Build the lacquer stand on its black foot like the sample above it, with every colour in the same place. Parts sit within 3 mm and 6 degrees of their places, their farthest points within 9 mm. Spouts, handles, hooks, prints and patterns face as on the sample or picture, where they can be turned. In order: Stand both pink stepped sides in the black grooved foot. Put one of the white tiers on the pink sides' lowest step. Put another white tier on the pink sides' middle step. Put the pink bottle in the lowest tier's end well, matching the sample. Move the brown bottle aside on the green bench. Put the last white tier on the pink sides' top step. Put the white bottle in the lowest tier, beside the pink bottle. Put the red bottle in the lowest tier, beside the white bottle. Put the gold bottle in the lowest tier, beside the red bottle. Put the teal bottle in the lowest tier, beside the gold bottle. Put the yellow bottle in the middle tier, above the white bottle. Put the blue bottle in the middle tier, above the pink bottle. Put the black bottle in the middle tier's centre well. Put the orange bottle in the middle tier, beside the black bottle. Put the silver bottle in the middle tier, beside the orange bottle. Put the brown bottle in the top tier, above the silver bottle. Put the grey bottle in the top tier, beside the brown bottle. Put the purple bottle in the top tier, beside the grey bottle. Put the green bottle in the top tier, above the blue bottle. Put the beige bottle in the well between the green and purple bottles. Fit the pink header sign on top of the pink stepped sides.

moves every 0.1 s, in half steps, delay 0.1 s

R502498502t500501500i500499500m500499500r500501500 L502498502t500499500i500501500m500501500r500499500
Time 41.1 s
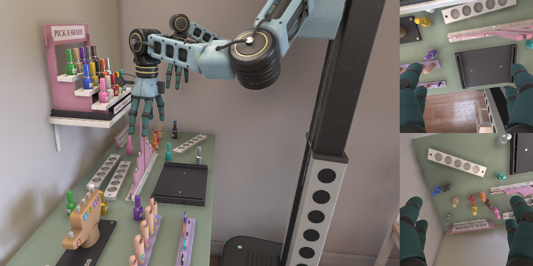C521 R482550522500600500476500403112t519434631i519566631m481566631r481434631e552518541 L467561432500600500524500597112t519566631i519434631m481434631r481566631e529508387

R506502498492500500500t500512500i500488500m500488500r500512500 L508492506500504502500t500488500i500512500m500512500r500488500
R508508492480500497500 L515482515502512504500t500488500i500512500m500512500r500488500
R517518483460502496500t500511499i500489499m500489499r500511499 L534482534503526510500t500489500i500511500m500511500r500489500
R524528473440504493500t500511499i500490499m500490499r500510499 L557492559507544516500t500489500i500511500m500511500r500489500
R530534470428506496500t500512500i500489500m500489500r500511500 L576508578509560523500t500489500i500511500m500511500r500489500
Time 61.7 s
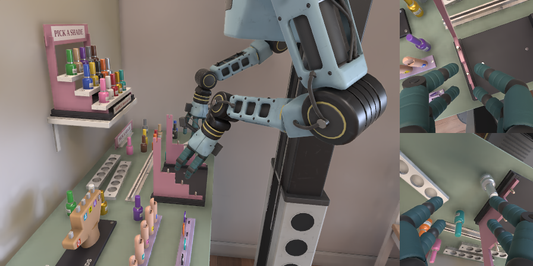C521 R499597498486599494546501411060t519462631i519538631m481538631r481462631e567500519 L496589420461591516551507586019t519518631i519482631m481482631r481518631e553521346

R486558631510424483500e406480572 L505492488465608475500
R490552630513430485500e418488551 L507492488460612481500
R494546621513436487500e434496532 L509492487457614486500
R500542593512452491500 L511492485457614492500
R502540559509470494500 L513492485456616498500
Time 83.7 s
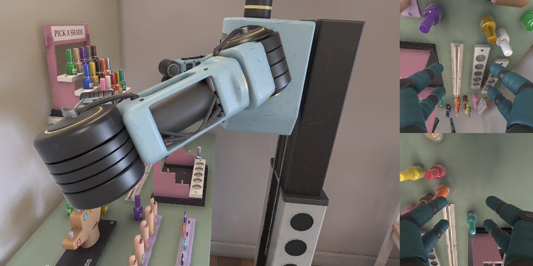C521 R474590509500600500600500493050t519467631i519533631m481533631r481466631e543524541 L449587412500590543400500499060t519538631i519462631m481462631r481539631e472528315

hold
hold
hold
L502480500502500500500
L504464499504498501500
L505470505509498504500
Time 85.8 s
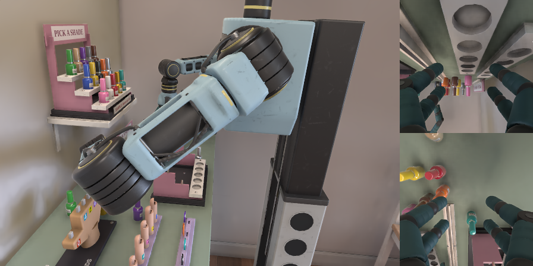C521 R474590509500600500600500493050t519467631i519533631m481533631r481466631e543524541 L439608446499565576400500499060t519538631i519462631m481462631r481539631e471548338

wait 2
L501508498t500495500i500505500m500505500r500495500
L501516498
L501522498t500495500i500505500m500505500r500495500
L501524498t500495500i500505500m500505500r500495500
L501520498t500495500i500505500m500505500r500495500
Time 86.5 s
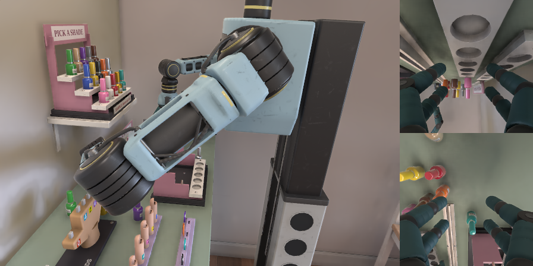C521 R474590509500600500600500493050t519467631i519533631m481533631r481466631e543524541 L439610446499565576400500499051t519533631i519466631m481466631r481535631e471549339

L502514500t500494500i500505500m500505500r500495500
L501508498t500494500i500505500m500505500r500495500
Lt500494500i500506500m500505500r500495500
Lt500494500i500506500m500505500r500495500
Lt500499500i500501500m500505500r500495500
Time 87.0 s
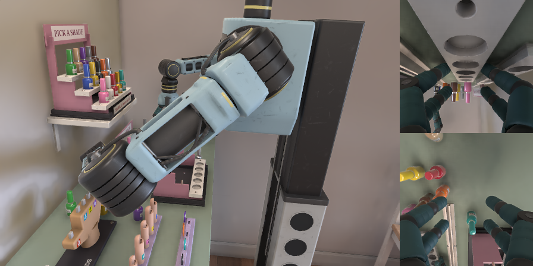C521 R474590509500600500600500493050t519467631i519533631m481533631r481466631e543524541 L439613446499565576400500498037t519525632i519473631m481472631r481528631e472551340

Lm500505500r500495500
Lt500500499m500505500r500495500
Lm500505500r500495500
Lm500505500r500495500
Lm500505500r500495500
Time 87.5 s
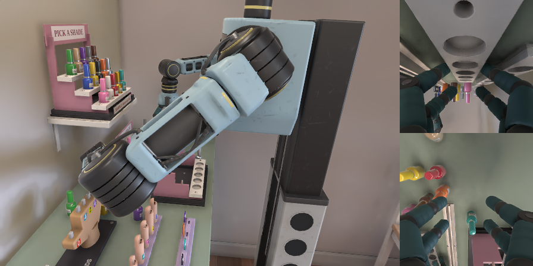C521 R474590509500600500600500493050t519467631i519533631m481533631r481466631e543524541 L439613446499565576400500498037t519525631i519472632m481480631r481521631e472551340

Lm500505500r500495500
Lm500505500r500495500
Lm500505500r500495500
Lm500505500r500495500
Lm500505500r500495500
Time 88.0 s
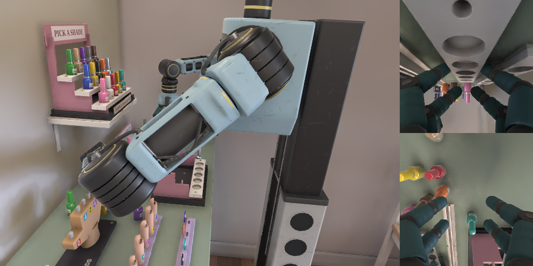C521 R474590509500600500600500493050t519467631i519533631m481533631r481466631e543524541 L439613446499565576400500498037t519525631i519472632m481487631r481514631e472551340

Lm500505500r500495500
Lm500505500r500495500
Lm500505500r500495500
Lt500495499i500509498m500507497r500494497
Lt500485495i500524492m500519488r500481489
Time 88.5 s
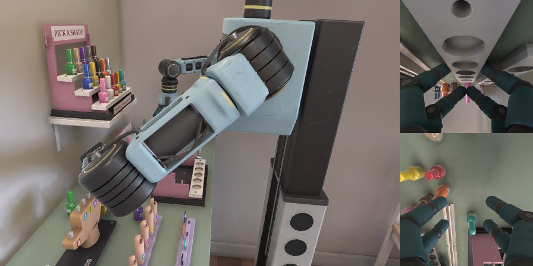C521 R474590509500600500600500493050t519467631i519533631m481533631r481466631e543524541 L439613446499565576400500498037t519525631i519472632m481493632r481507631e472551340

Lt500477491i500535484m500529479r500471479
Lt500476490i500537482m500531477r500469477
Li500537482
Lr500470478
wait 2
L509486496500498498500
L520470491498496499500
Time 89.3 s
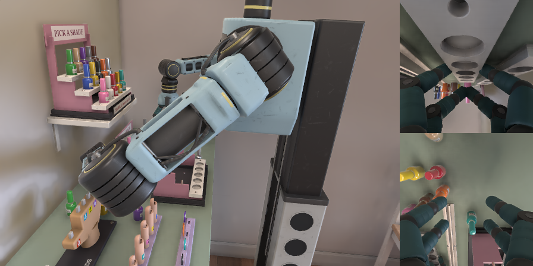C521 R474590509500600500600500493050t519467631i519533631m481533631r481466631e543524541 L439613446499565576400500498032t519523630i519474631m481495630r481505630e472551340

L539446472498492500500
L553426448500490502500
L557408419504488501500
L553400395506488501500
L544398376506490501500
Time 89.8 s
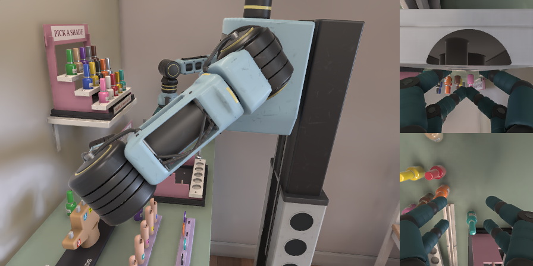C521 R474590509500600500600500493050t519467631i519533631m481533631r481466631e543524541 L447601437494566575400500492032t519523630i519474631m481495630r481505630e475544323

L540402367504492499500
L539412361
L542422356500500498500
L547436355498508499500
L550450358496514501500
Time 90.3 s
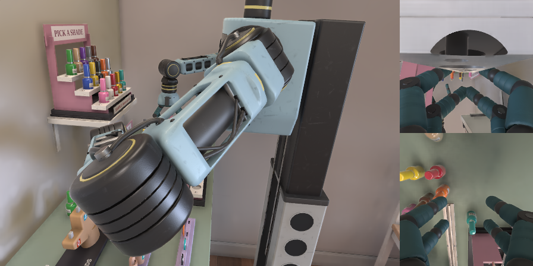C521 R474590509500600500600500493050t519467631i519533631m481533631r481466631e543524541 L454584413490564576401500487032t519523630i519474631m481495630r481505630e488531303

L562468372496520499500
L575486392495528497500
L598502429493544489500
L618516470494560483500
L624522522495564481500
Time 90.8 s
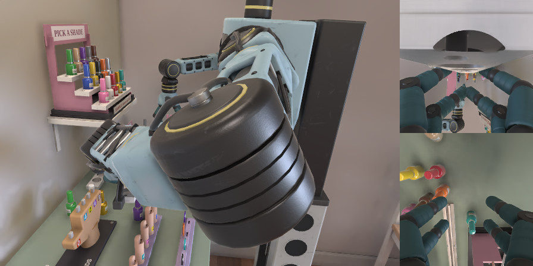C521 R475590508500600500600500493050t519467631i519533631m481533631r481466631e543524541 L467579389502568574400501501032t519523630i519474631m481495630r481505630e507514291

L623524565498560484500
L609522601502548489500e412578546
L596520625507536494500
L580518637508520498500
L569516640510506500500
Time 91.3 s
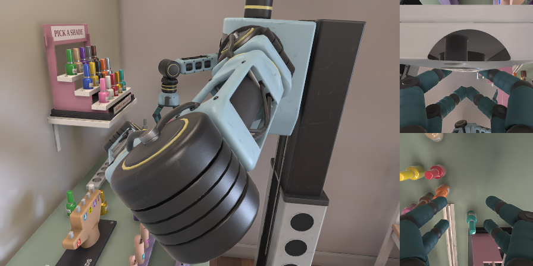C521 R474590509500600500600500493050t519467631i519533631m481533631r481466631e543524541 L490584401535566566408511537032t519523630i519474631m481495630r481505630e496525296

L552512630509490504500
L538510614510480506500
L524508599508472506500
L513508589508468506500
L502512584504466507500
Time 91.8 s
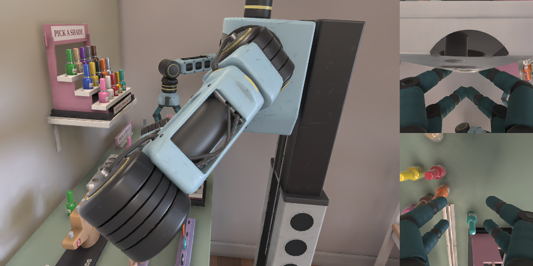C521 R474590509500600500600500493050t519467631i519533631m481533631r481466631e543524541 L500587426531564571406507534032t519523630i519474631m481495630r481505630e485542311

L491516582500464510500
L483518574498464509500
L482518562498468509500
L485512539497478505500
L492506518
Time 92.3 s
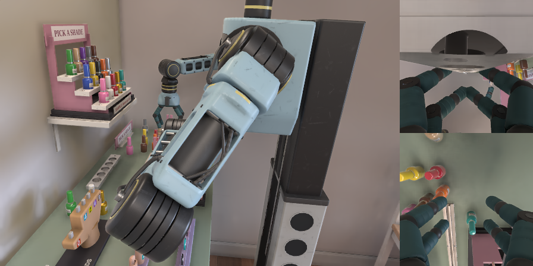C521 R474590509500600500600500493050t519467631i519533631m481533631r481466631e543524541 L498590442511565576401502513032t519523630i519474631m481495630r481505630e487556324

hold
hold
L499502504500498502500
hold
hold
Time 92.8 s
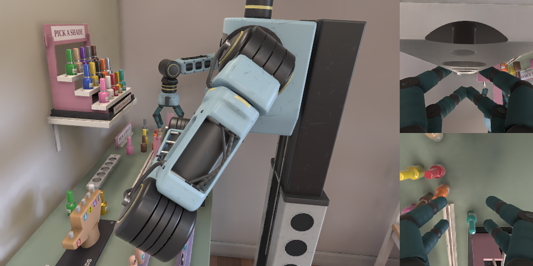C521 R474590508500600500600500494050t519467631i519533631m481533631r481466631e543524541 L497591444506566575400501508032t519523630i519474631m481495630r481505630e488558327

hold
L500502498
L498502492
L499500486
L500496482
